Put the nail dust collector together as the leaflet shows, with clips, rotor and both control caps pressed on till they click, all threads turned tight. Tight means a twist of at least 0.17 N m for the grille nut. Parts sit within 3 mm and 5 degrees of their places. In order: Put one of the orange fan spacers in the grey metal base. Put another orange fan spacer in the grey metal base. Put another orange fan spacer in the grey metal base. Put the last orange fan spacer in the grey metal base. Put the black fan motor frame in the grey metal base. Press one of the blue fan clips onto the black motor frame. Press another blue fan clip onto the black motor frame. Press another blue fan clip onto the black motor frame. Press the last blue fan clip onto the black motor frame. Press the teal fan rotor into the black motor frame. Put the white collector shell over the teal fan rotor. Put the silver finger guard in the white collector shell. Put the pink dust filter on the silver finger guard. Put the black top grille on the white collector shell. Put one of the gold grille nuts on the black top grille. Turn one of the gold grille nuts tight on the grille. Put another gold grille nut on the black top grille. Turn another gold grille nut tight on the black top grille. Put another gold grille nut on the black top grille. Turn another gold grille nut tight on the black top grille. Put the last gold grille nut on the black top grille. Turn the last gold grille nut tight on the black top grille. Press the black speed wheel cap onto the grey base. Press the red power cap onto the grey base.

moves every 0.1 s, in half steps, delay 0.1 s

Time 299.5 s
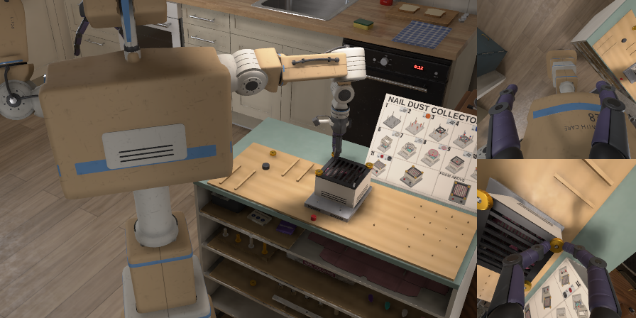C534 R576755632500600500514500599017t500483645i500517646e569654588 L400647607500600500597500522126t500575646i500426647e361581563

R498494496500612500500
R498494496500612500500
R498494496500610500500
R498494498500586500500
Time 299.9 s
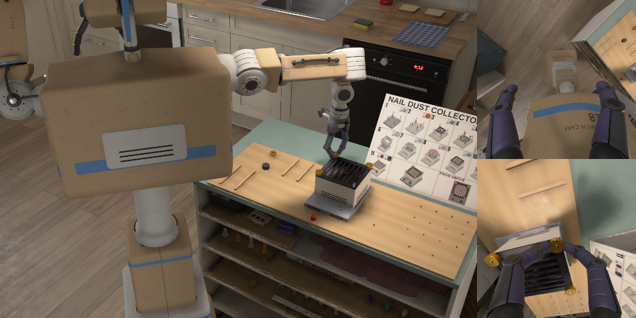C534 R576755632500600499583501556017t500483645i500517646e569654588 L400647607500600500597500522126t500575646i500426647e361581563

R498494498500544500500
hold
hold
hold
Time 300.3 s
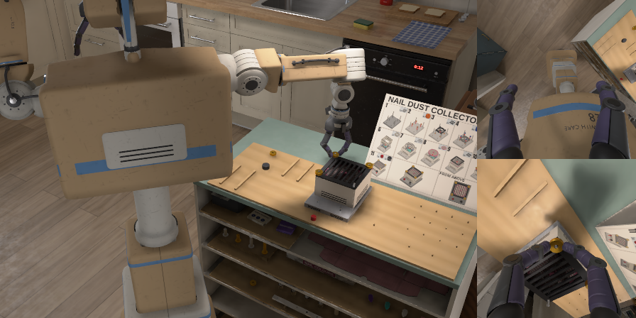C534 R576755632499600499596501529017t500483646i500517646e569654588 L400647607500600500597500522126t500575646i500426647e361581563

hold
Rt500507497i500489496
Rt500499500i500499500
Rt500498500i500502500
R498496496t500497500i500504500
Rt500497500i500504500
hold
Rt500498500i500502500
Ri500502500
